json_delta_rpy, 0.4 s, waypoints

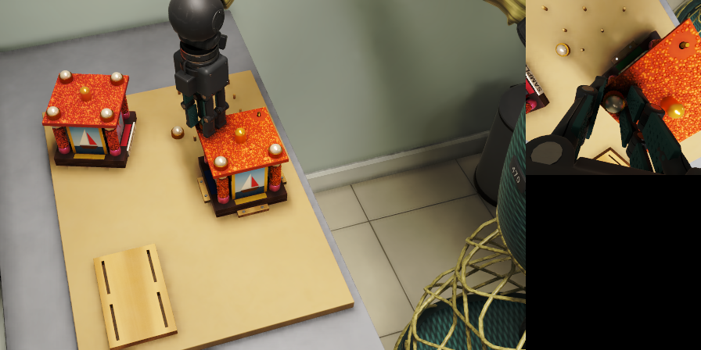R 692 -228 161, -1 0 -100, -69 73 1, 29. Camera 691 693 1077, -7 -64 -76, -99 11 0

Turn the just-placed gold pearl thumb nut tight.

{"arm": {"position": {"x": -0.4, "y": 0.1, "z": -0.1}, "rotation": {"roll": 0.1, "pitch": 0.0, "yaw": -27.7}, "grip": 0.15}}
